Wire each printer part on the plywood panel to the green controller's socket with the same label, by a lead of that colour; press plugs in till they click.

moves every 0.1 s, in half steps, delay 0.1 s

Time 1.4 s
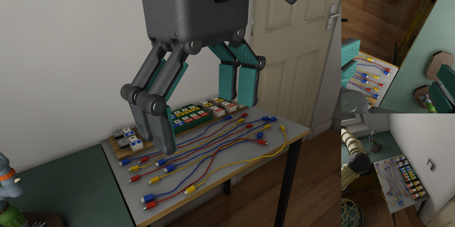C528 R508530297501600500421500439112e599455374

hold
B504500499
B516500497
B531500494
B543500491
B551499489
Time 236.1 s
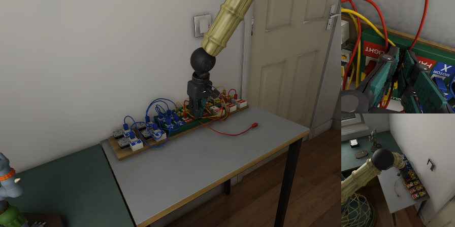C528 R518600436488597521413500451010e595448408

R502520501498500499500
R502510501500500500500
R502508501
hold
hold
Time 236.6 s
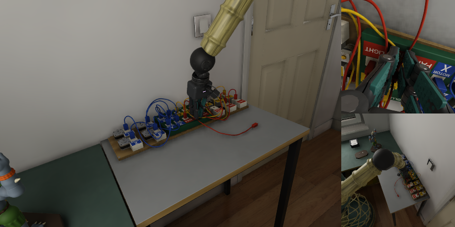C528 R518600436488597521413500451010e596448407

R500504500
R500502500502500501510
R500502500502500501506
hold
R502504501
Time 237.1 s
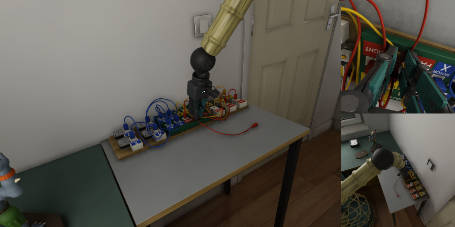C528 R518600436488597521413500451020e595448407

hold
hold
hold
hold
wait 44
R499502502498500499500
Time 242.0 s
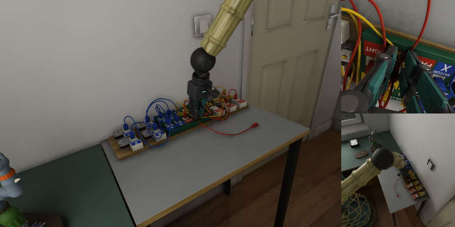C528 R518600436488597521413500451016e595448407

R496488507488500492500
R496472512478500486500
R497472510480500490500
R499482502
R497492496498500499500
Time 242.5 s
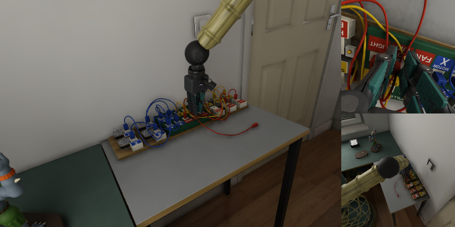C528 R517595438495599509413500451017e605454415

hold
R502500501
R502500501500500500491
hold
hold
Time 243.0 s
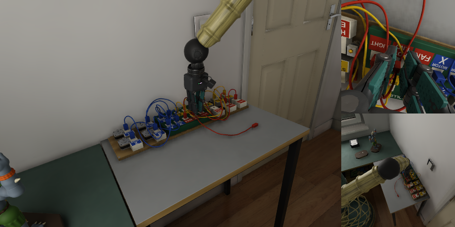C528 R517595438495599509413500451007e605454415

hold
hold
hold
R498508499
R500516500e498512508
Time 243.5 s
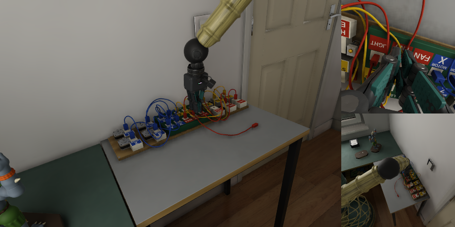C528 R517595437495599509413500451005e605454415

R500522500498500499500
R502530501496500498500
R502540501495500497500
R502548501493500496500
R502550501
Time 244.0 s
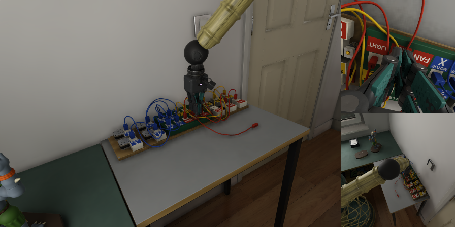C528 R517596437495600508413499452004e605456417

R502544501497500496500
R502526501499500497500
R501508503501500498500
R499504502500500500500
hold
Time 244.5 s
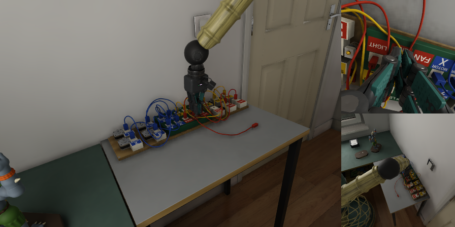C528 R517596437494599510413500452004e604454415

hold
hold
R505520503496500498500e503520513
R509534505496500495500e503532521
R509546505494500495500e495538522
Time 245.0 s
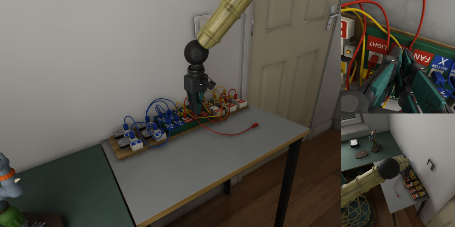C528 R517596437494599509413499452003e605455416

R507558504494500495500
R507560504494500495500
R509554505
R504532505499500497500
R504510505503500499500
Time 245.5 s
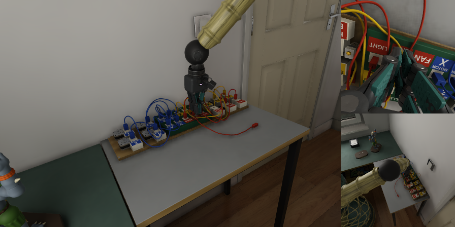C528 R517596437494600508413499451003e606455417

R503506504
R504506502
R502506501
hold
R500506500501502498529
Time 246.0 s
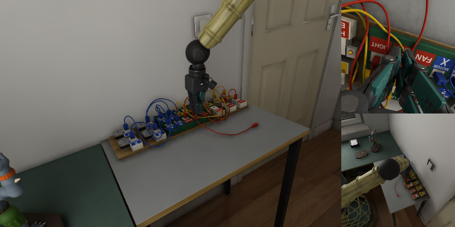C528 R518596438494599509413499451005e606454416

R498500499
R495494497e502500501
R495496497e503504504
Re502502501
hold
